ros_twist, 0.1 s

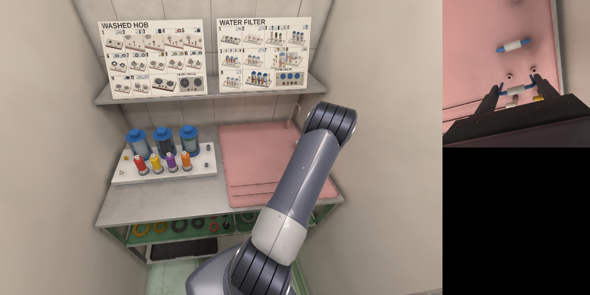R 359 -500 78, 0 0 -100, -33 -95 0, 76. Base. Camera 14 116 738, 64 -30 -70, -43 -90 0

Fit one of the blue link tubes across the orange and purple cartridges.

twist: {linear: {x: 0.090, y: 0.204, z: 0.090}, angular: {x: 0.00, y: 0.00, z: 0.00}}
gripper: {position: 0.067}
cmd_vel: {linear: {x: 0.000, y: 0.000}, angular: {z: 0.00}}
